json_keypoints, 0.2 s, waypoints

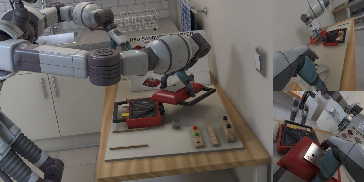R 788 -59 106, 3 5 -100, -77 64 1, 119, tips 22 -22 147, 30 137 149, 6 137 153. L 524 294 179, 0 0 -100, -74 67 0, 115, tips 22 10 153, 30 -125 155, 6 -126 155. Base. Camera 703 -1709 754, -6 93 -35, 99 2 -11
{"right": {"points": [783.8, -64.5, 225.7, 841.0, -103.3, 105.4, 734.3, -14.2, 106.3], "thumb": [21.6, -22.0, 147.2], "index": [30.1, 136.7, 148.9], "middle": [5.9, 136.6, 152.7]}, "left": {"points": [523.7, 293.6, 299.2, 473.9, 339.0, 179.1, 574.1, 248.5, 179.3], "thumb": [21.6, 10.1, 153.0], "index": [29.9, -125.1, 155.1], "middle": [5.6, -125.5, 154.9]}, "base": [0.0, 0.0, 0.000]}

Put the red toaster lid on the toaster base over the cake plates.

{"right": {"points": [760.5, -66.9, 226.5, 802.8, -120.6, 105.8, 729.0, -2.8, 107.6], "thumb": [19.2, -9.4, 150.3], "index": [29.8, 123.6, 152.7], "middle": [6.2, 123.1, 154.6]}, "left": {"points": [523.2, 292.9, 299.2, 473.5, 338.5, 179.2, 573.7, 248.0, 179.3], "thumb": [21.6, 10.2, 153.3], "index": [29.9, -125.1, 155.3], "middle": [5.7, -124.7, 154.8]}, "base": [0.1, 0.3, 0.000]}
